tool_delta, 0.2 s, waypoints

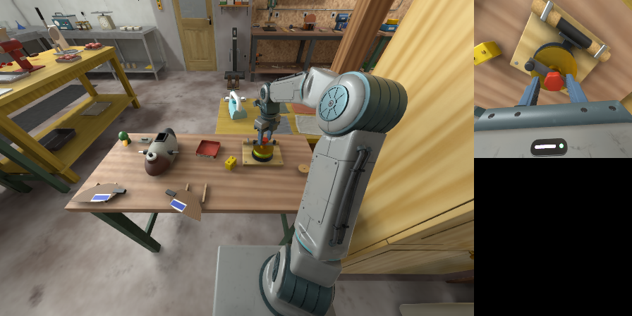R 131 479 568, 0 100 0, 80 0 60, 46. Camera 600, 0 73 68, 100 0 0

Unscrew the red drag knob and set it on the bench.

R499502501500500500500
